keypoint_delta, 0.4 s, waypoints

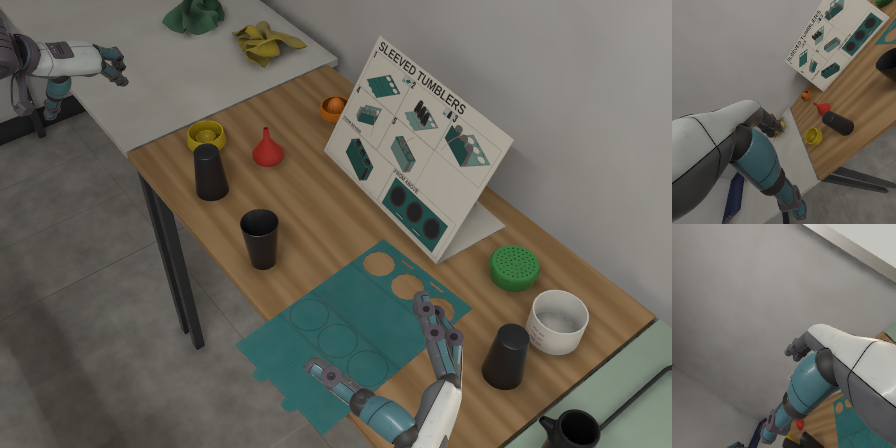R 43 674 450, -52 -10 85, 85 -12 51, 119, tips 21 -14 152, 30 130 154, 6 130 155. L -461 799 1069, -16 90 41, -79 13 -59, 119, tips 21 14 152, 30 -130 154, 6 -130 154. Base. Camera 1125, 0 73 68, 100 0 0

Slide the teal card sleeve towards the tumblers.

R500500500t500500500 L489526547617534423539495484t500500500i500500500m500500500 B500500500
